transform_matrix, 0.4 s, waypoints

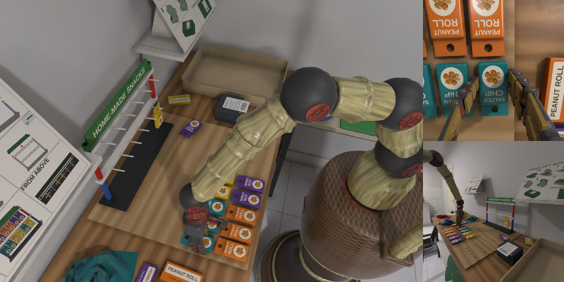R 526 247 814, -9 0 -100, 2 100 0, 53. Base. Camera 401 652 1832, 16 -63 -76, -96 -28 2
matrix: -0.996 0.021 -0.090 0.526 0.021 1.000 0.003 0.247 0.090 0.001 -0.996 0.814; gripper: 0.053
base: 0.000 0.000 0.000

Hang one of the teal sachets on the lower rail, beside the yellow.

matrix: -0.996 0.021 -0.091 0.525 0.021 1.000 0.001 0.247 0.091 0.000 -0.996 0.816; gripper: 0.044
